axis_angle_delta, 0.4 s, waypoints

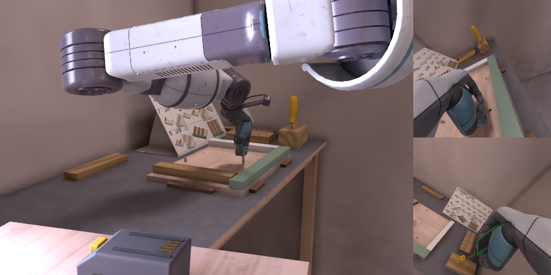R 732 -389 1313, -1 1 -100, 88 47 0, 35, tips 6 27 151, 29 78 154, 8 87 155. L 585 5 913, 0 1 -100, -69 73 0, 0, tips 24 -46 133, 28 -67 136, 9 -55 81. Base. Camera -450 855 1259, 80 -56 -21, -57 -82 0

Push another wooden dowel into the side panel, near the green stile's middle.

right position: -0.1 0.1 0.2; rotation: -0.89 -0.44 0.11 0.1; gripper: 2.0; thumb: 0.7 3.3 -0.8; index: 0.0 -1.8 -0.7; middle: -0.1 -1.7 -0.6
left position: 0.0 0.0 -0.2; rotation: -0.06 0.98 -0.17 0.1; thumb: 0.0 -0.4 -0.2; index: 0.0 0.3 -0.1; middle: 0.0 0.0 0.3
base: 0.0 0.0 0.0
